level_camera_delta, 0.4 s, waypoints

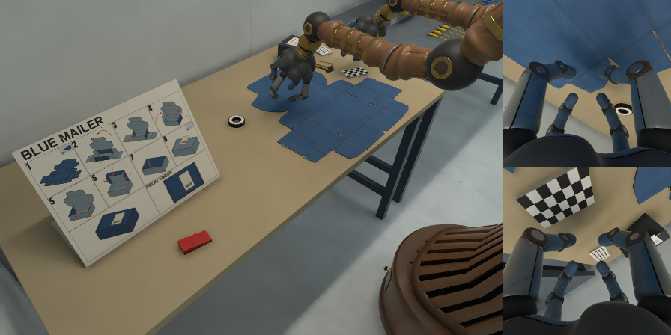R 405 673 1452, -39 83 40, -58 -56 59, 60, tips 0 -39 179, 40 0 178, 0 40 178, -40 0 178. L 108 678 1141, -28 91 29, 64 41 -65, 59, tips 0 40 179, 39 0 179, 0 -39 179, -39 0 179. Base. Camera 748, -1 68 74, 100 1 0

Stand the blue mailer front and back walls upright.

R500499499500500500501t500500500i500500500m500500500r500500500 L500500499500500500501t500500500i500500500m500500500r500500500 B449580499
